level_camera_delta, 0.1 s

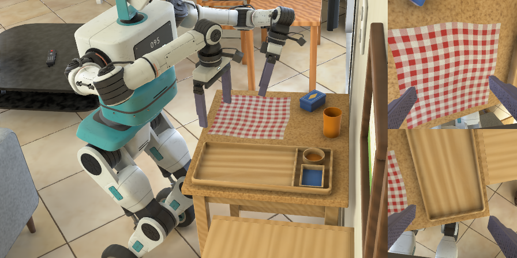R -28 909 1353, 0 100 0, -54 0 -84, 128. L 138 1030 1651, -33 90 -28, -10 -33 -94, 128. Base. Camera 1125, -6 58 81, 99 10 0

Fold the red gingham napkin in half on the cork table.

R500500500500500500500 L504496467505506493500 B500500500
